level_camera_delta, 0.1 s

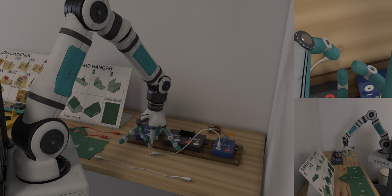R 24 566 1085, -12 99 -1, -3 0 100, 26, tips 0 -21 132, 112 -36 130, 13 17 132, -13 17 132, -110 -36 132. Base. Camera 617, 1 33 94, 100 -3 0

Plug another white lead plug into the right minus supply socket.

R544500498499523489501t500500500i502499498m500500500r500500500l497499497 B500500500
